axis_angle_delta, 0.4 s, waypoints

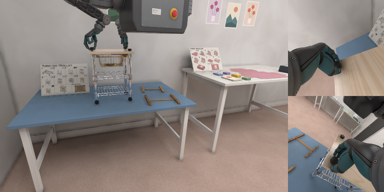R 597 -138 444, 0 0 -100, -96 27 0, 38, tips 15 20 124, 24 73 126, 6 73 125, -10 40 66. L 496 185 448, 1 -1 -100, -4 -100 1, 22, tips 15 -26 125, 24 -62 126, 7 -64 125, -10 -43 55. Base. Camera -745 534 529, 78 -52 -34, -54 -84 2

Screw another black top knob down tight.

right position: -0.1 0.0 0.0; gripper: 3.8; thumb: 0.0 0.0 0.0; index: 0.0 0.1 -0.1; middle: 0.0 0.1 0.0; ring: 0.0 0.1 -0.2
left position: -0.1 0.0 0.2; rotation: -0.12 0.92 -0.38 0.6; gripper: 0.8; thumb: 0.2 -1.9 -0.6; index: -0.3 1.1 -0.4; middle: 0.0 0.6 -0.2; ring: 0.0 0.0 0.0
base: 0.0 0.0 0.0
